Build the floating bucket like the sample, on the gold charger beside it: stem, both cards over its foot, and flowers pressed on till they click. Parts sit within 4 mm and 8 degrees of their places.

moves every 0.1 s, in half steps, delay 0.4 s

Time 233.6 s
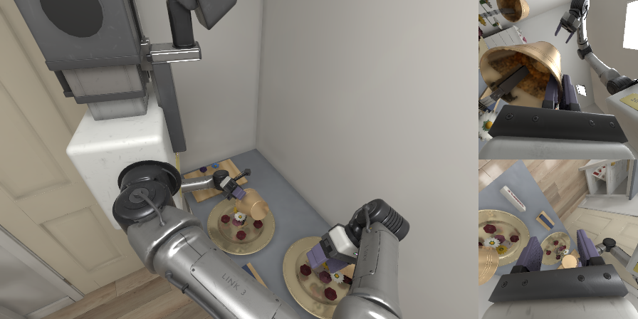C541 R550645315443582488419442491060e527594256 L504675393554470421446416495012e399684415

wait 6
L498500503
L496502507e498500496
L490506515
L484510525
L478512534
L477514535
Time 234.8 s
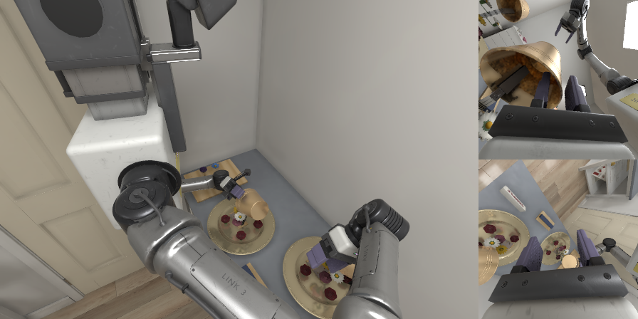C541 R550645315443582488419442491060e527594256 L504675393554470421446416495028e399684415

L476512532
L474506533
L464502541500500500532
L450498551e462484521
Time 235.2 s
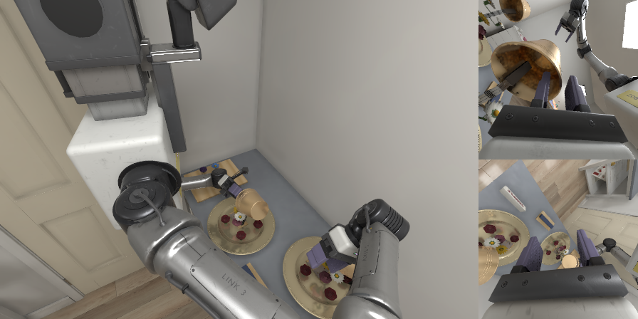C541 R550645315443582488419442491060e527594256 L501677398554471421446416495028e396683417

L442496560e456480524
L438496562e454478527
L448496554e459482526
L462496540
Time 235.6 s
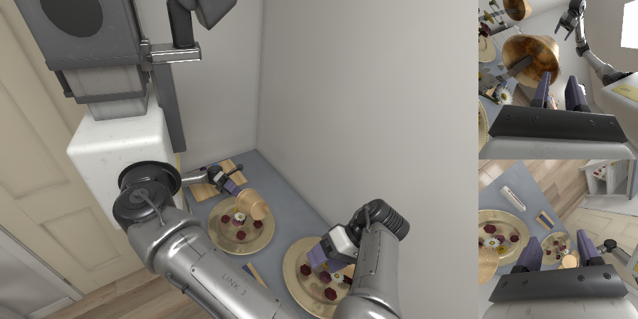C541 R550645315443582488419442491060e527594256 L495679405554471421446416495028e391682421

L480498520
L493500507
L499500502
hold
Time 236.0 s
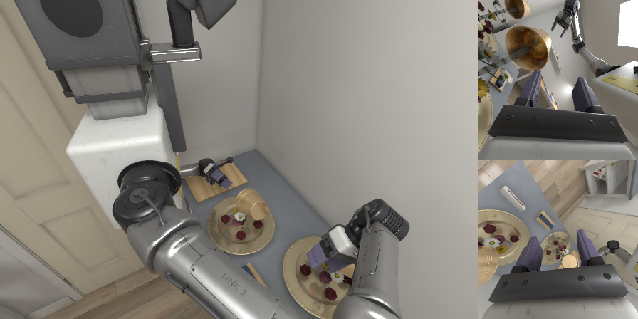C541 R550645315443582488419442491060e527594256 L483678417554471421447416495060e382678426

hold
hold
hold
hold
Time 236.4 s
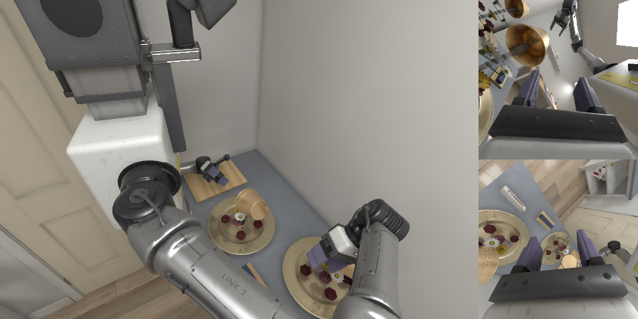C541 R550645315443582488419442491060e527594256 L480678420554470421446416495060e380677428

hold
hold
hold
hold
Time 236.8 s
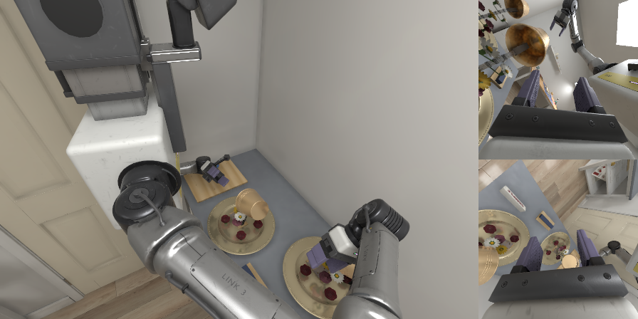C541 R550645315443582488419442491060e527594256 L480678420554470421446416495060e380677428

hold
hold
hold
hold
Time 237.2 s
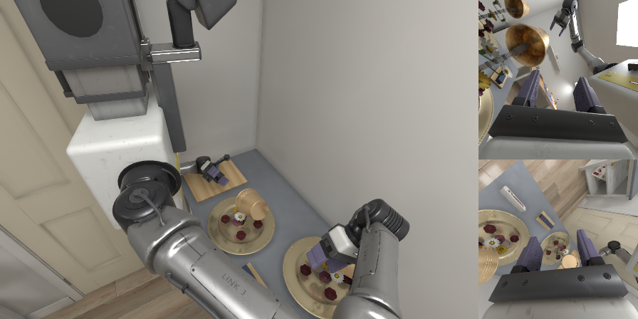C541 R550645315443582488419442491060e527594256 L480678420554470421446416495060e380677428

done
